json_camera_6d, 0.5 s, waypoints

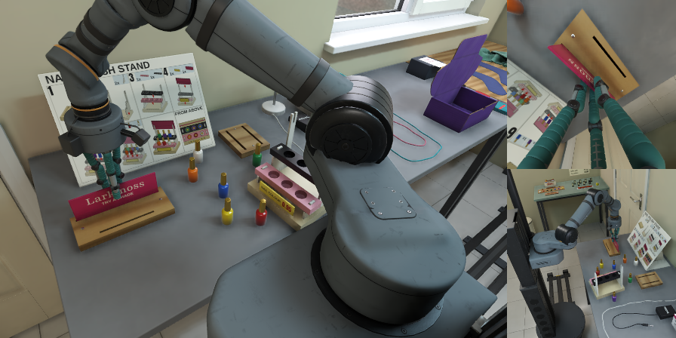R -319 46 707, -9 76 64, 57 57 -60, 16. Base. Camera 582, 8 -77 -64
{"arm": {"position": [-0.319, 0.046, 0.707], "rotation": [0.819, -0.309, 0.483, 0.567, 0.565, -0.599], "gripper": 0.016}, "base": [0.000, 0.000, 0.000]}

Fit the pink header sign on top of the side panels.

{"arm": {"position": [-0.318, 0.046, 0.707], "rotation": [0.819, -0.310, 0.483, 0.567, 0.565, -0.599], "gripper": 0.000}, "base": [0.000, 0.000, 0.000]}
